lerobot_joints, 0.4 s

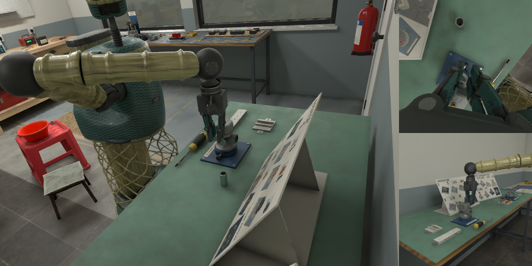R joints 139 51 46 105 -62 -82 122, 698 -328 122, -1 1 -100, -99 -14 1, 17. Torso joints 466. Camera 1047 -978 574, -46 73 -51, 88 46 -13
{"j1.pos": 139.2, "j2.pos": 51.4, "j3.pos": 46.1, "j4.pos": 105.2, "j5.pos": -62.4, "j6.pos": -81.6, "j7.pos": 122.0, "grip.pos": 15, "t1.pos": 466.1}

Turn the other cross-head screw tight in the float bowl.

{"j1.pos": 138.2, "j2.pos": 51.1, "j3.pos": 47.4, "j4.pos": 105.3, "j5.pos": -62.9, "j6.pos": -81.7, "j7.pos": 118.8, "grip.pos": 15, "t1.pos": 466.0}
